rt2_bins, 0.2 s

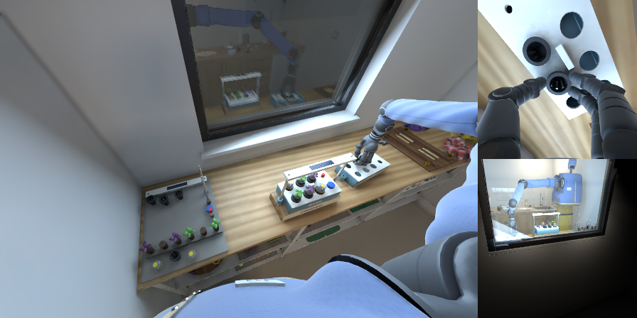R 673 -911 103, 0 0 -100, -92 39 0, 39, tips 0 -31 177, 15 30 178, -15 31 178. Base. Camera 134 -29 885, 66 -14 -74, -21 -98 -1

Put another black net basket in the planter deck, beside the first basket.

0 128 128 124 128 128 128 214 128 125 129 128 129 128 128 131 129 128 128 128
